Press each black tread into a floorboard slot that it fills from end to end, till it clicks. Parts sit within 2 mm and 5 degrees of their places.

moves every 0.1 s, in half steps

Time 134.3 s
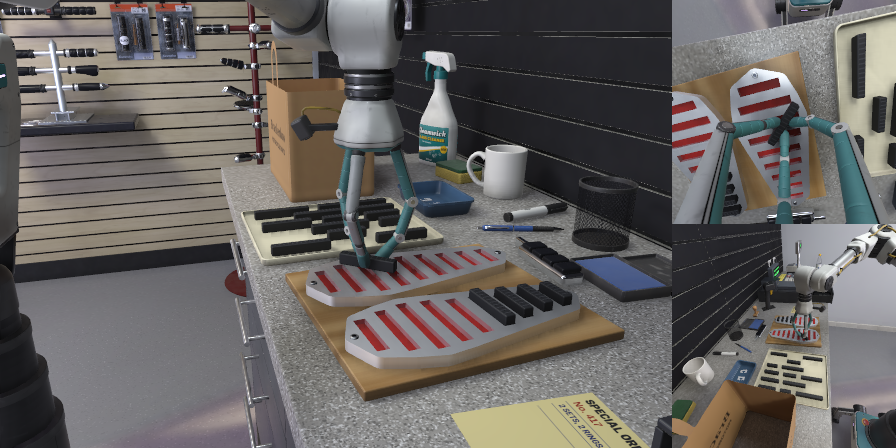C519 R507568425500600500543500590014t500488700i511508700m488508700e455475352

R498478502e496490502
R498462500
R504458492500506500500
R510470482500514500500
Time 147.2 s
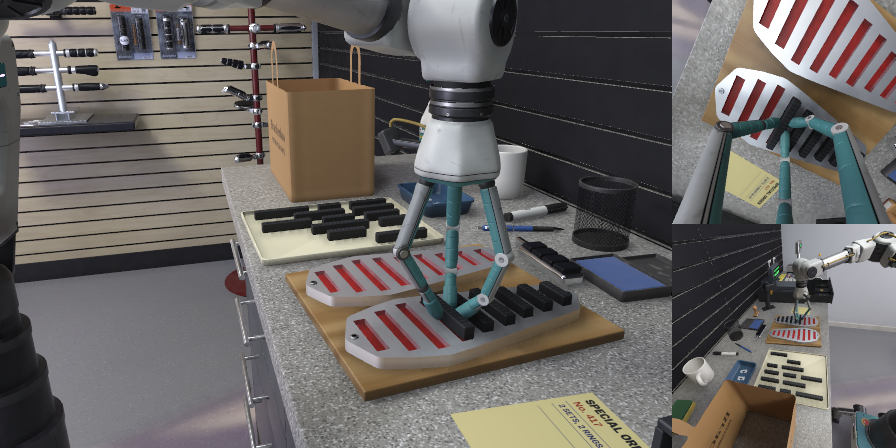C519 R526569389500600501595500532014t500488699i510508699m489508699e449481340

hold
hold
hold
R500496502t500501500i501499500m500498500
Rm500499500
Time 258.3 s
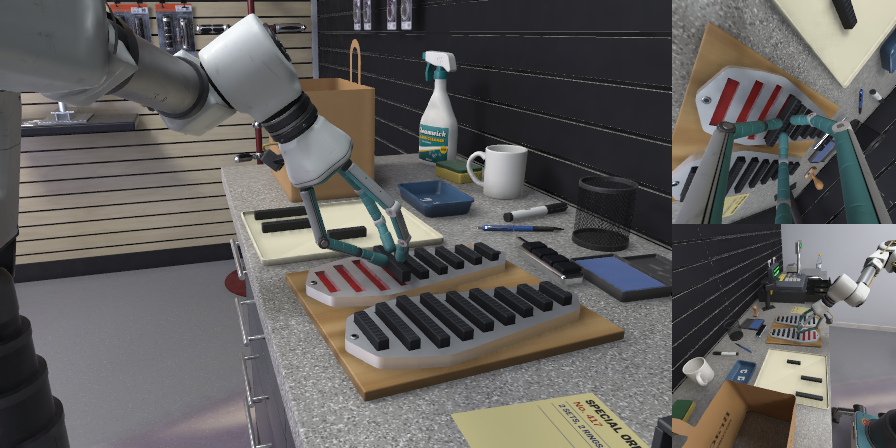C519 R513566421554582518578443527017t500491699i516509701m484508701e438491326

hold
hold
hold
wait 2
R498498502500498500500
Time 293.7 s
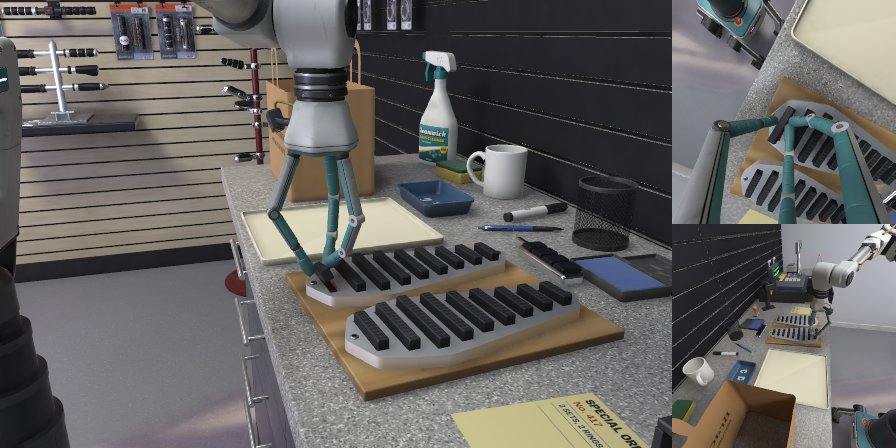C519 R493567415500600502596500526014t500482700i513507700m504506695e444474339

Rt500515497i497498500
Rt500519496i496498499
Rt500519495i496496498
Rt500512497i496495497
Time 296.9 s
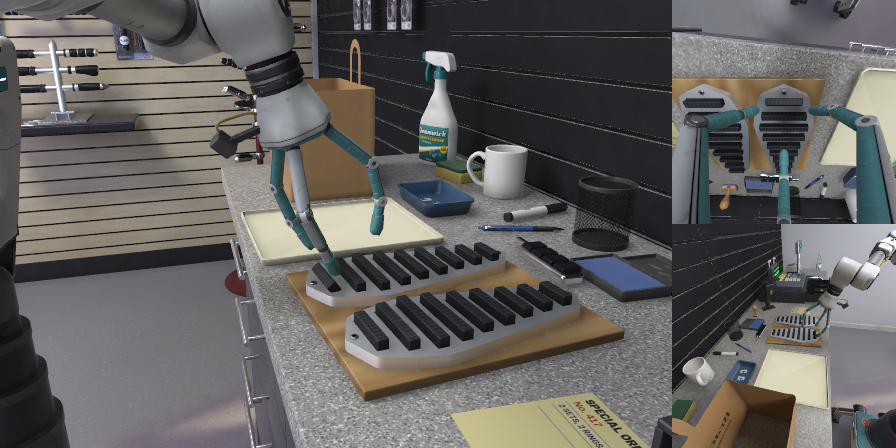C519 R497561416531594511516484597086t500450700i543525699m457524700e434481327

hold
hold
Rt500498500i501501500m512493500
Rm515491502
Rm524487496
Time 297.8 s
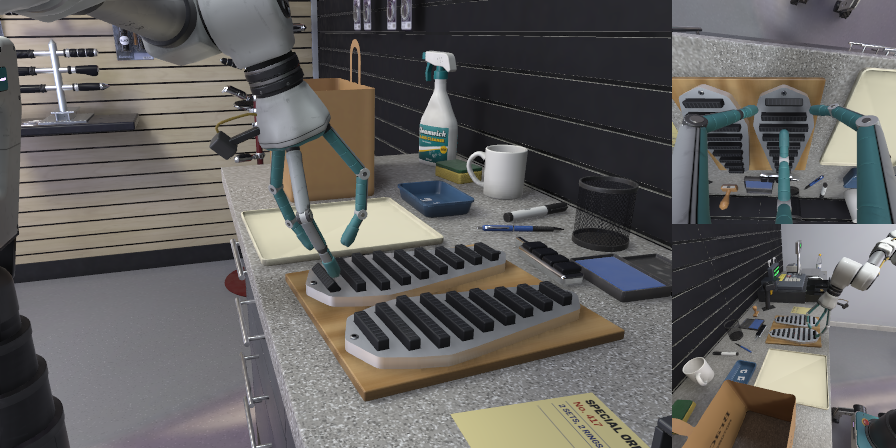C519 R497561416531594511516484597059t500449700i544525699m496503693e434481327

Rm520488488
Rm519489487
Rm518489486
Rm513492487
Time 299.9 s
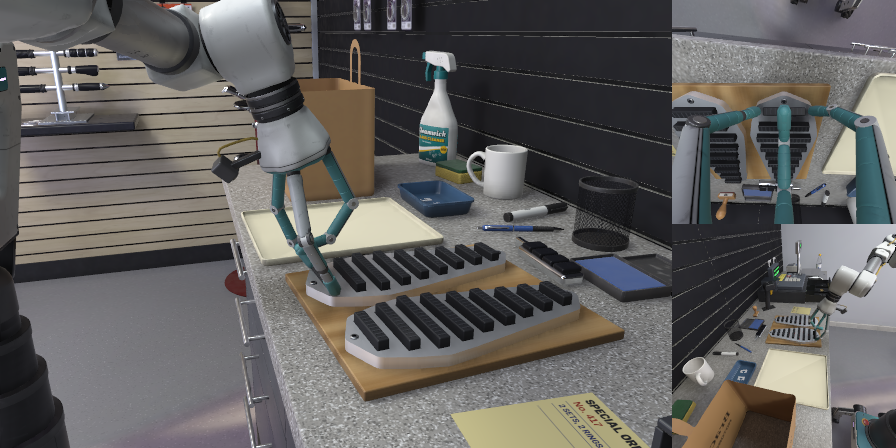C519 R497567416531594511516484597071t500457700i538522700m533481652e436484327

Rt500505500i493496500
Rt500506499i493495500
Rt500508499i492493499
Rt500509498i491491498
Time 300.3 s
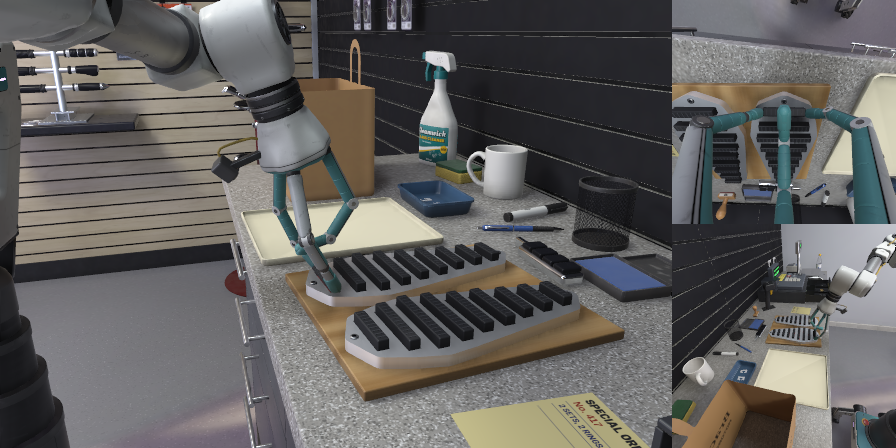C519 R497567416531594511516484597068t500459700i536522700m533481652e436484327

Rt500510498i490490498
Rt500510498i490488497
Rt500511499i489487497
hold
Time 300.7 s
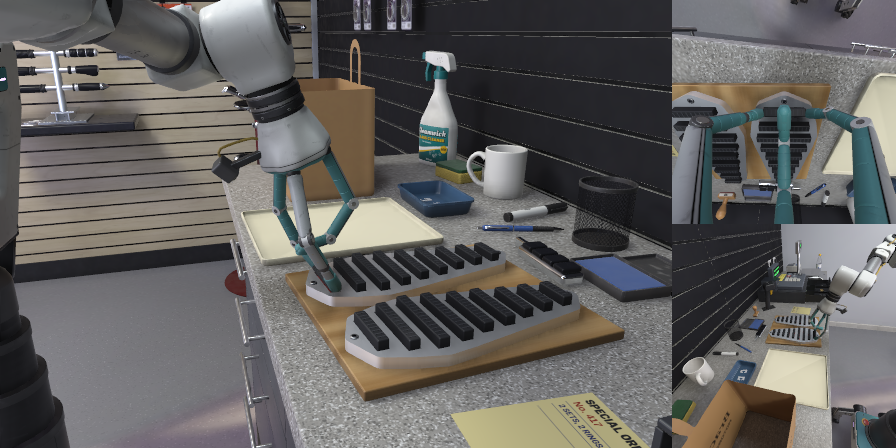C519 R497567416531594511516484597067t500460699i536522700m533481652e436484327

hold
R498496502
R498492502
R498488502
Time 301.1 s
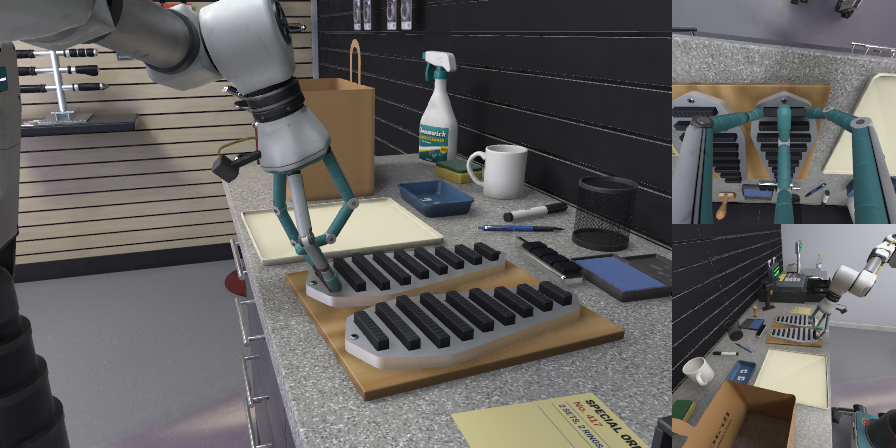C519 R497567416531594511516484597067t500460699i536522700m533481652e436484327

R498484502500500502500
R500486502498500508500e504484512
R502492502494502516500
R506498502490502526500
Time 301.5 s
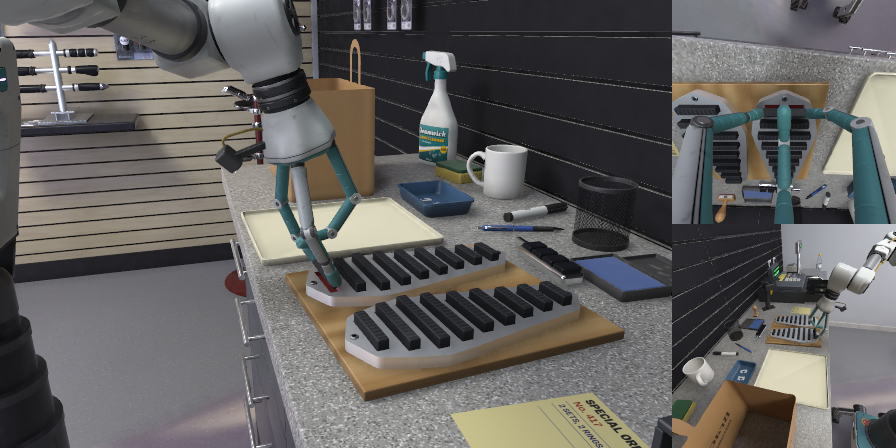C519 R497566416526596509517486598067t500460699i536522700m533481652e436482328

R508500504487502532500
R510500506487500536500
R510502508487500538500
R510504508487500540500
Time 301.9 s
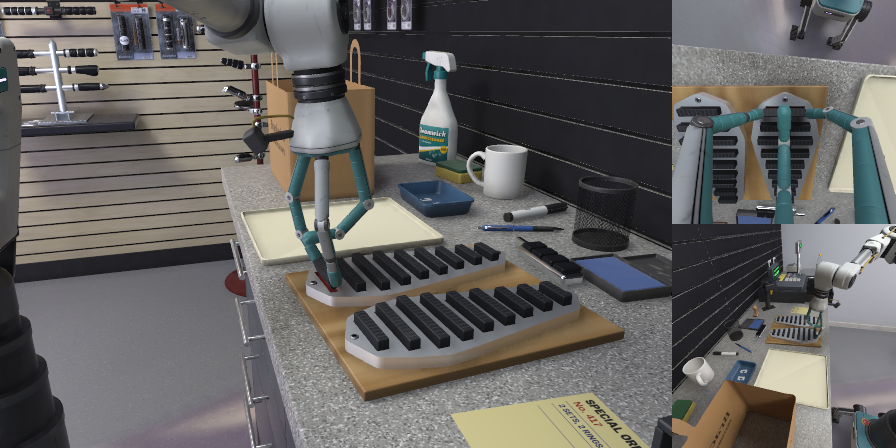C519 R498567416510599503519495598067t500460699i536522700m533481652e443477336

R510504508487500540500
R510504508487500538500e553492571
R508504506487500538500
R508506506487500536500
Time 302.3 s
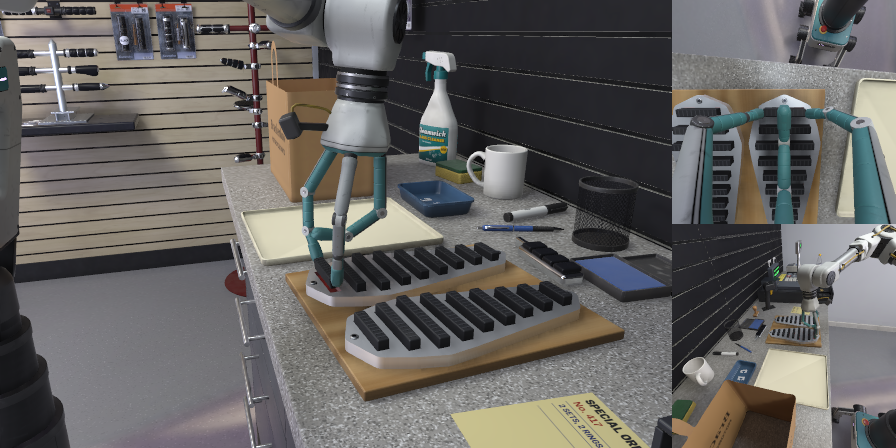C519 R499568416487599496519507598067t500460699i536522700m533481652e451476347

R506506506487500534500
R506506504490500528500
R504502504492500522500
R500500504494500514500
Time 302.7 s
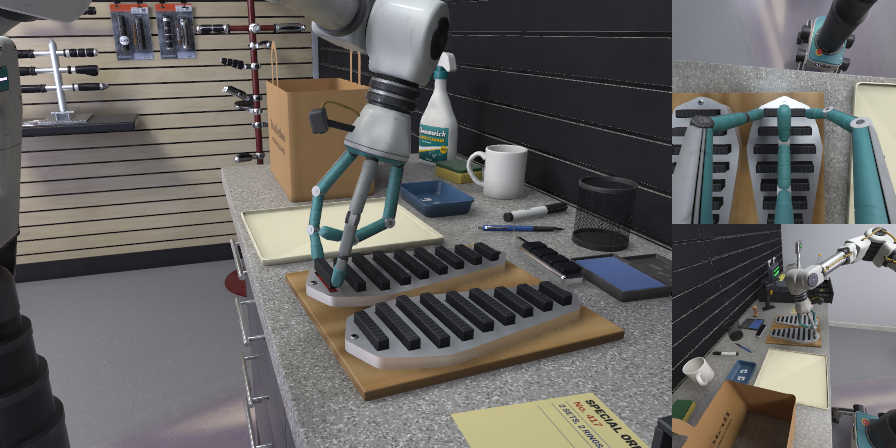C519 R499569416472595491517515597067t500460699i535522700m533481652e458477357

R500498502
hold
hold
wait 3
R498500502500498500500
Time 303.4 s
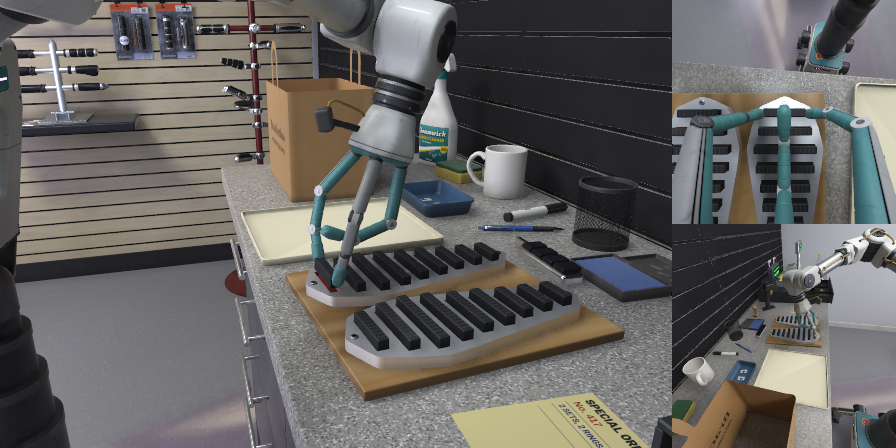C519 R499569416470595489517516597067t500460699i535522700m533481652e459478359

R500502504
R500504504
R500506502
R498506502
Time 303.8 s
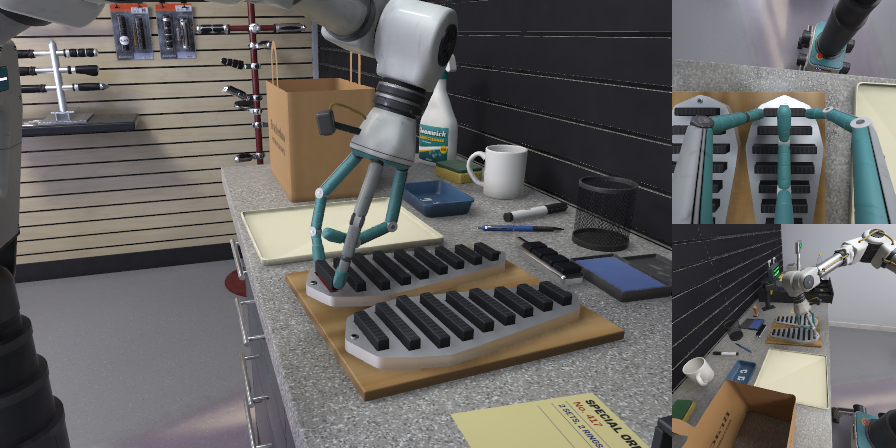C519 R499570416470595489516516597067t500460699i535522700m533481652e460478359

R498506502
R498506502
hold
hold
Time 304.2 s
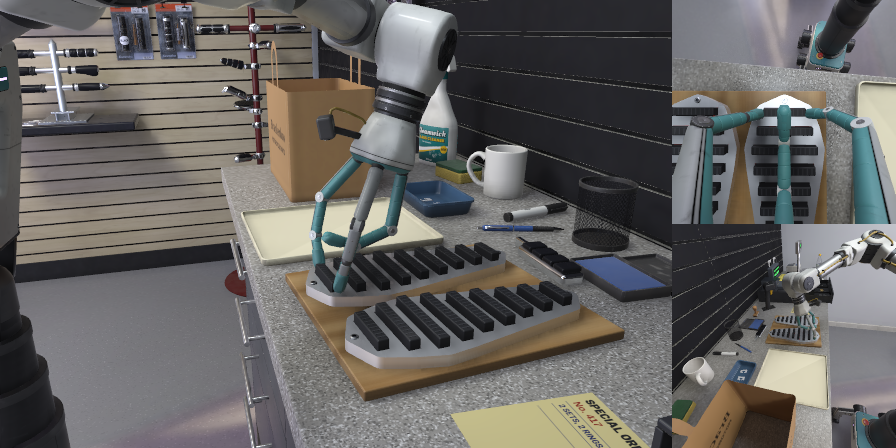C519 R499571416470595489516516597067t500460699i536522700m533481652e460479359

hold
hold
Rt500482500i513507500
Rt500476499i520511499
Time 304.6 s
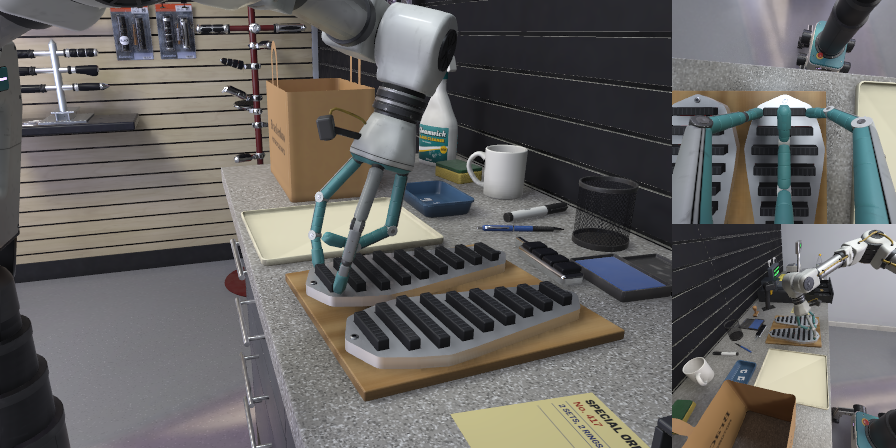C519 R499571416470595489516516597076t500452700i540523700m533481652e460479359

Rt500475499i522513499
Rt500496500i507505500
Rt500509501i494496501
Rt500512501i489493501
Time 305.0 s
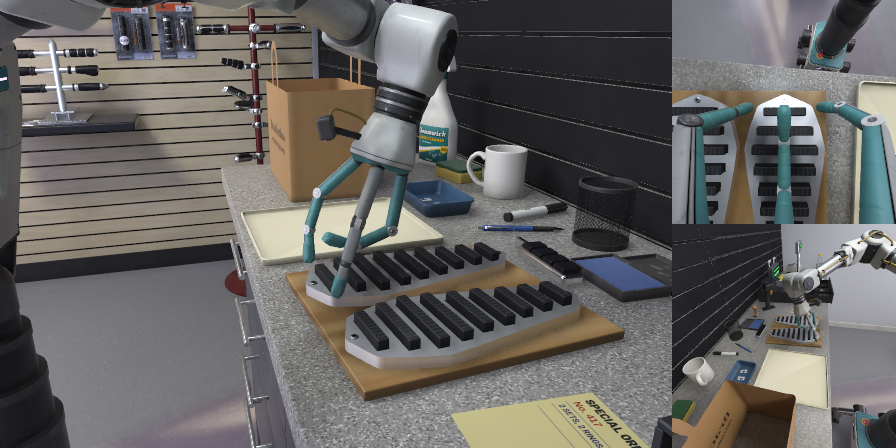C519 R499571416470595489516516597090t500443700i551530700m533481652e460479359

Rt500508500
Ri496497500
hold
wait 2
R496492502
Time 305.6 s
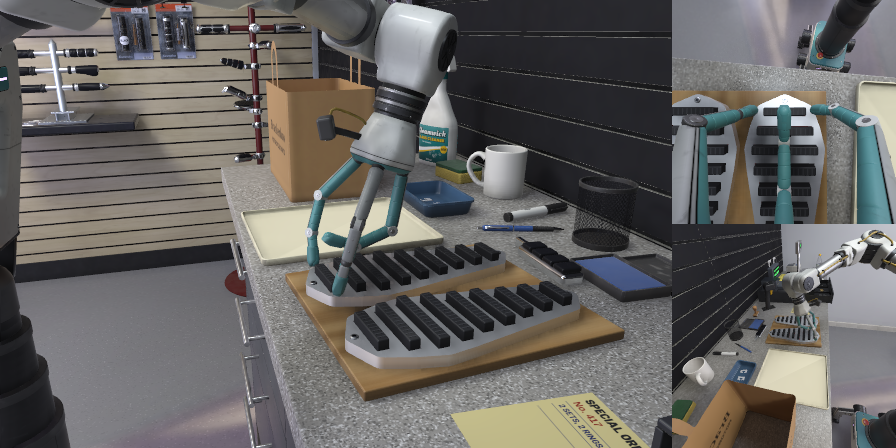C519 R499571416470595489516516597082t500448699i545526700m533481652e460479359

R496484502
R498472502
R498466502e496486504
R498472502
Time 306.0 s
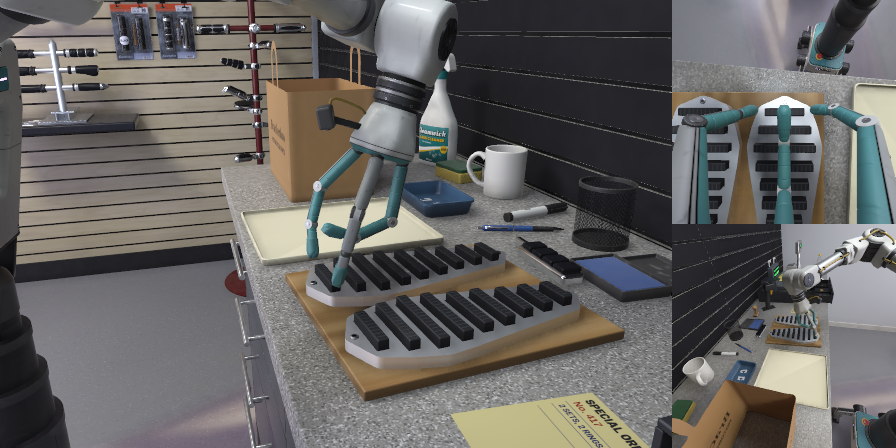C519 R499568416470595489516516597082t500448699i545526700m533481652e459478359

R498482502
hold
hold
hold
R496476500500506498500t500503500i498499500m475514532
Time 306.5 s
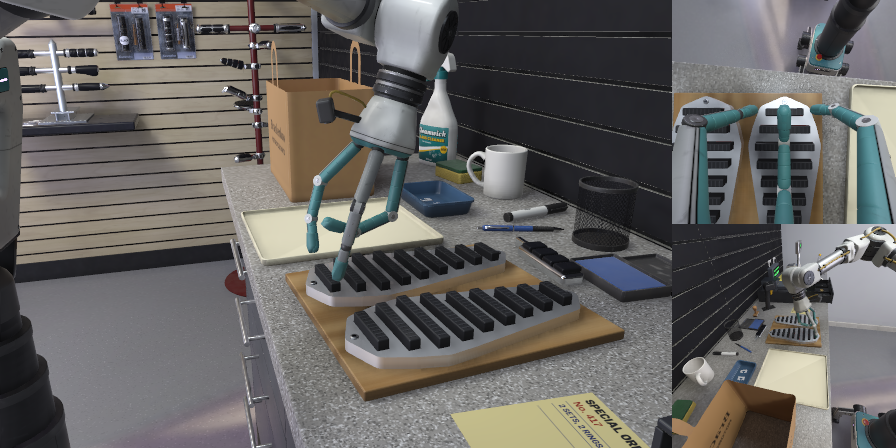C519 R499566416470595489516516597082t500448699i545526700m533481652e459476359

R494460500500514496500t500508500i493496500m449530548
R492452498498530490500t500512500i490494500
R490460498496544486500t500512500i490494500e472476472
R488474498496558482500t500512500i489494500e469476465
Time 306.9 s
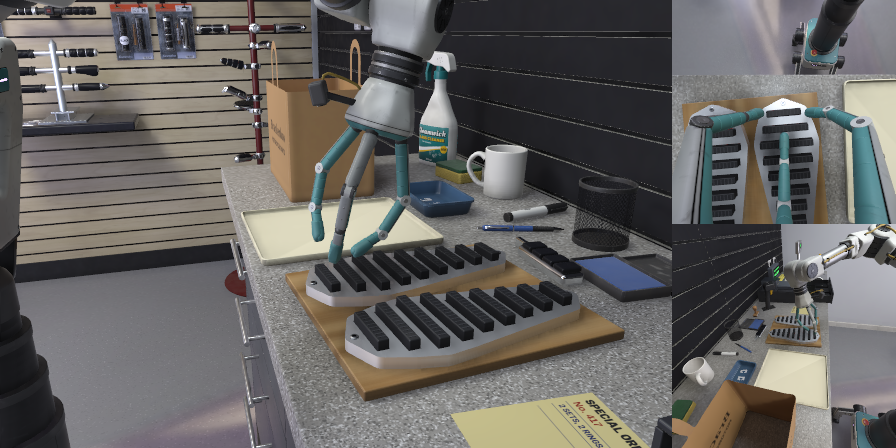C519 R499561416473596492528516595054t500460700i536520700m484510699e456473357

R488486498496566480500t500512500i489494499e463474461
R486492498496570478500t500512500i489494500m499500500e461476459
R486496498496572478500t500506500i494497500e461476461
R486496498496572476500t500510497i487492496m513492495
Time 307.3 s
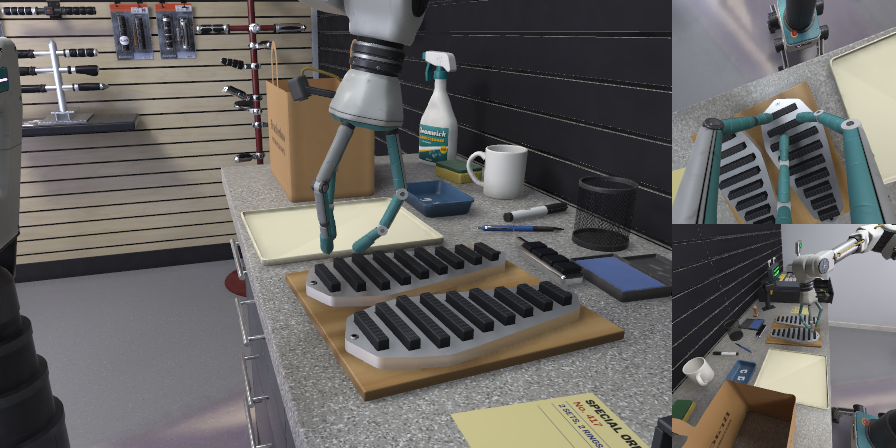C519 R498559416482598498562513578036t500475700i523514700m482511700e450469351

R484498500496572476500t500502500i498499500m499500500
R486498500496566478500t500503499i496497499m503498499e473502464
R486500500496560480500t500514496i483490494m513492494e479510466
R490504500496550484500t500500501i500500501m496502501
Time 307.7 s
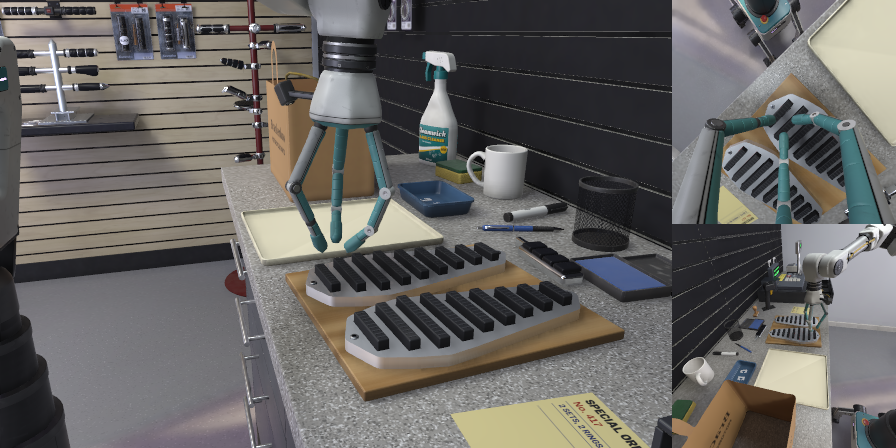C519 R497560415494600501586505550018t500482697i514508697m489506697e445467345

R492508500498538488500t500496502
R494510502498526492500
R494512504
R496510502500508498500
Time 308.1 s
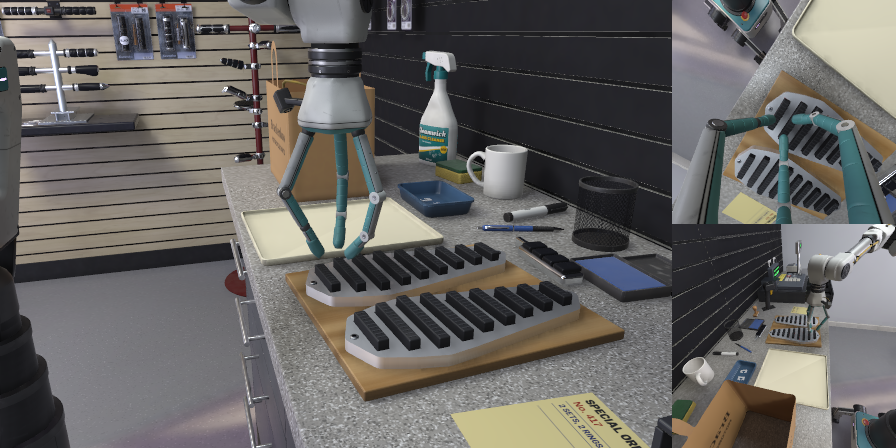C519 R497561415499600500594500534030t500478699i518510700m482510699e444467343

R496506502
R498502502
hold
hold
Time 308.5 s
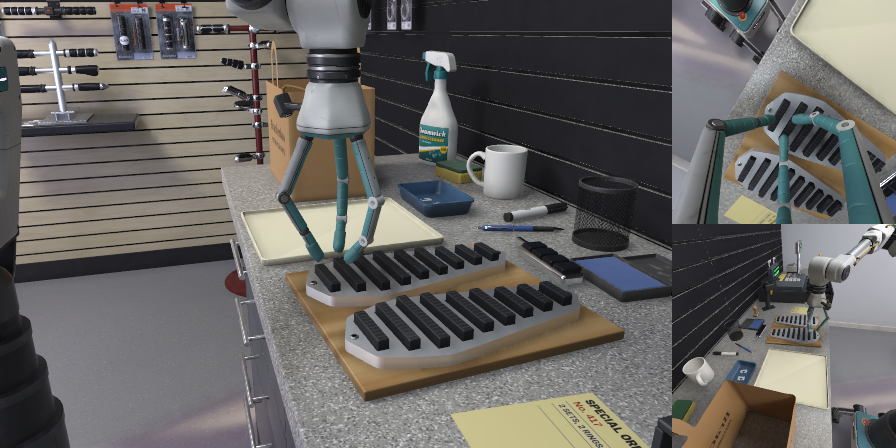C519 R496562415500600500594500533030t500478699i518511700m481510699e444468343

hold
hold
Rt500513500i489494500m511494500
hold
hold
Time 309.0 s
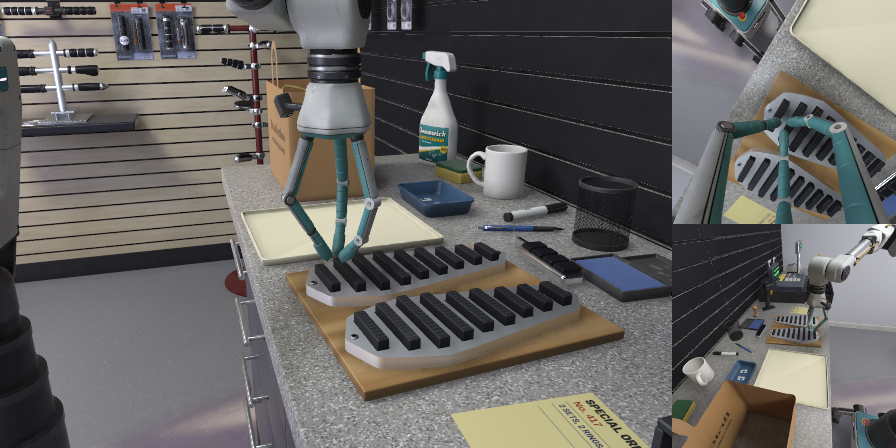C519 R496562415500600501594500533008t500490699i509505700m491505699e444468343

hold
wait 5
R492500500
R488502500
R484510498
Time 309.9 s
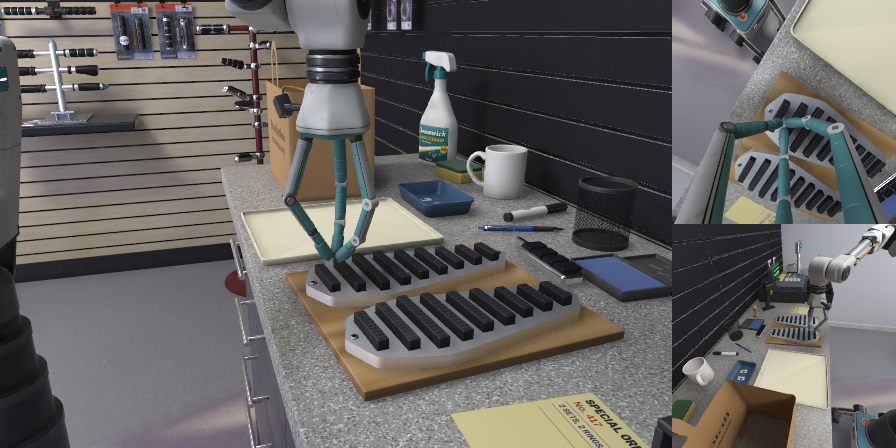C519 R496563415500600501594500533005t500491699i508504700m492504699e443468343

R482514498e500520486
R486518498e504528484
R492522500e508534486
R496534502e512534490
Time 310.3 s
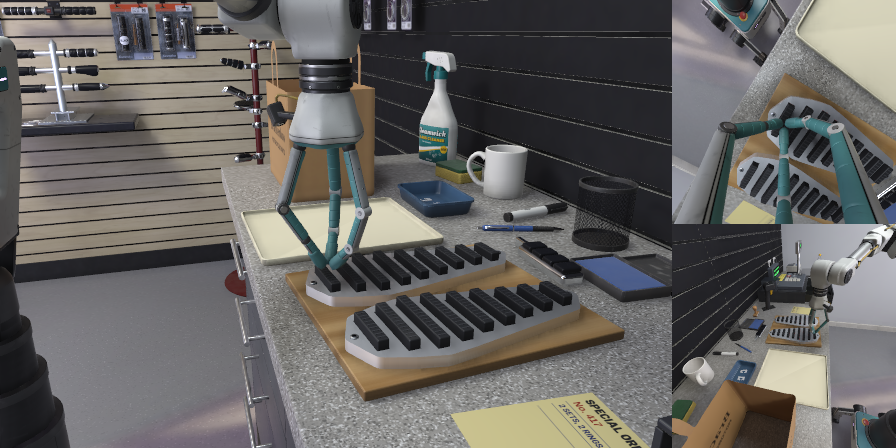C519 R494565415500600501594500533005t500491699i508504700m492504699e444471341

R496546502
R498538502
R496530500t500500501m499501502
R496506500i502502503m499503503
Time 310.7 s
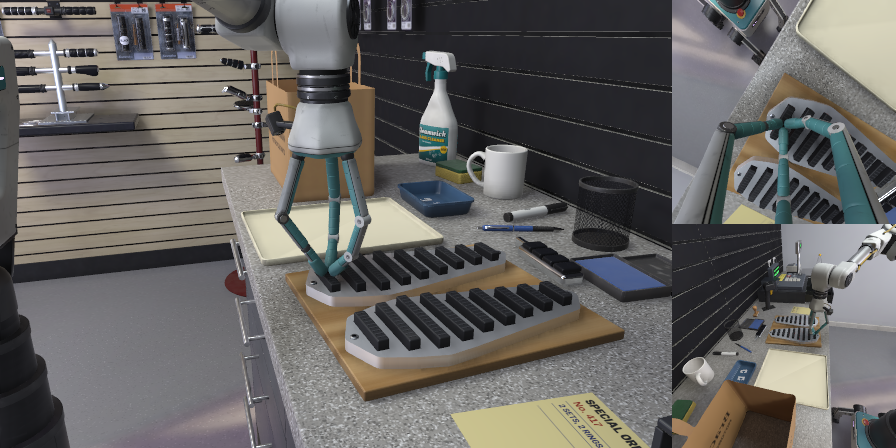C519 R494568415501600501594499533004t500491699i507503698m493503698e445473340

R500482500t500500502i503503504m499503504
R512472506i503503504m500503504
R526470510i504504504m499504504
R534480515t500500499i501501500m499501500
